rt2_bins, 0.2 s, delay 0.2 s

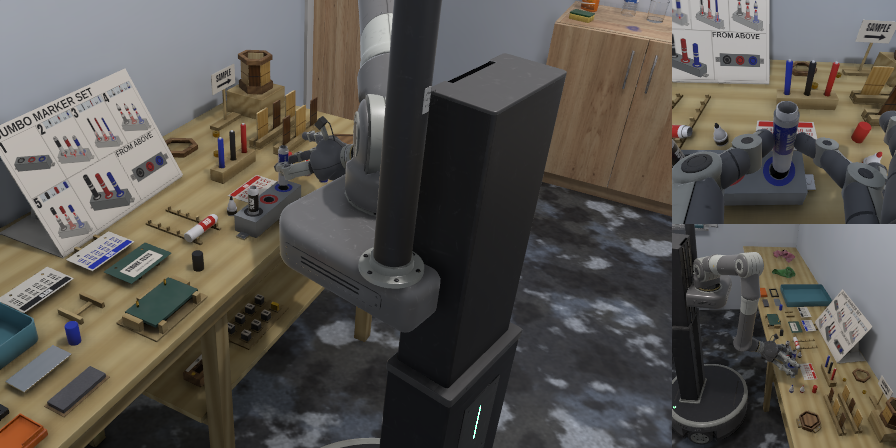R 546 -261 913, 91 16 -37, 17 -99 1, 19, tips 0 -22 176, 30 103 172, 0 20 178, -30 103 172. Camera -494 801 1717, 53 -64 -55, -75 -66 4

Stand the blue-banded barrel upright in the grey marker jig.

0 127 129 124 126 128 128 249 128 128 128 128 128 128 128 128 128 128 128 128
